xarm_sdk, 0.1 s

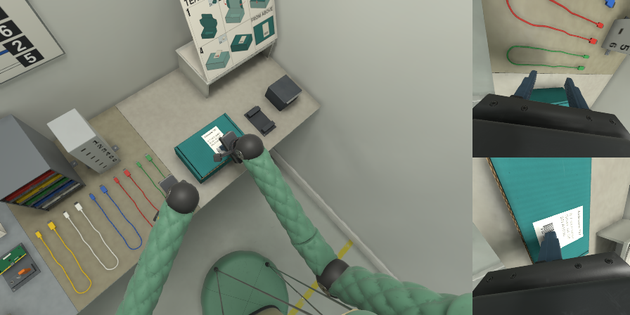R 701 -78 92, 44 15 -88, 83 29 47, 0. L 614 159 112, 39 13 -91, 87 28 41, 56. Base. Camera 411 127 956, 25 -25 -93, -40 -91 14
right.set_servo_cartesian([700.9, -77.9, 91.9, 151.9, -0.1, 109.0])
right.set_gripper_position(0)
left.set_servo_cartesian([614.3, 158.5, 112.3, 156.0, -0.1, 108.1])
left.set_gripper_position(432)
base.move(0.0, 0.0, 0.0)

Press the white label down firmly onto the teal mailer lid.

right.set_servo_cartesian([701.8, -78.8, 95.5, 152.0, 0.0, 109.0])
left.set_servo_cartesian([614.2, 158.6, 112.3, 156.0, -0.1, 108.1])
